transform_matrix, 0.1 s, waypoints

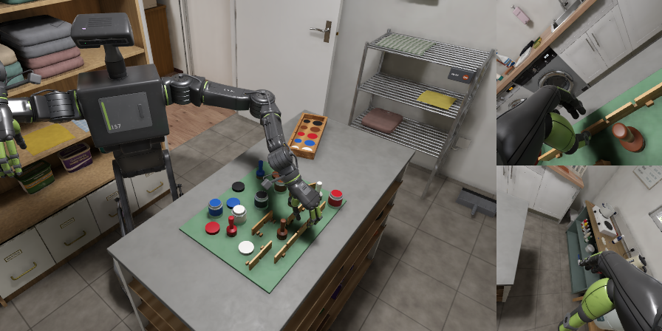R 412 -270 381, 0 0 -100, 100 0 0, 96, tips 15 -12 123, 21 106 124, 4 106 125, -13 107 122, -28 104 102. L 611 486 73, 7 4 -100, -85 -52 -8, 29, tips 15 -25 124, 24 -68 125, 6 -69 125, -10 -40 67, -22 -39 60. Base. Camera 1272 53 908, -74 26 -62, 34 94 0
right matrix: 0.000 1.000 -0.003 0.412 1.000 0.000 0.000 -0.270 0.000 -0.003 -1.000 0.381; gripper: 0.096; thumb: 0.015 -0.012 0.123; index: 0.021 0.106 0.124; middle: 0.004 0.106 0.125; ring: -0.013 0.107 0.122; little: -0.028 0.104 0.102
left matrix: 0.525 -0.848 0.071 0.611 -0.851 -0.523 0.042 0.486 0.002 -0.082 -0.997 0.073; gripper: 0.029; thumb: 0.015 -0.025 0.124; index: 0.024 -0.068 0.125; middle: 0.006 -0.069 0.125; ring: -0.010 -0.040 0.067; little: -0.022 -0.039 0.060
base: 0.000 0.000 0.000

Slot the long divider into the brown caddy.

right matrix: 0.000 1.000 -0.002 0.411 1.000 0.000 0.001 -0.271 0.001 -0.002 -1.000 0.381
left matrix: 0.525 -0.848 0.071 0.611 -0.851 -0.524 0.042 0.485 0.002 -0.083 -0.997 0.067; gripper: 0.028; ring: -0.010 -0.041 0.066; little: -0.021 -0.039 0.059
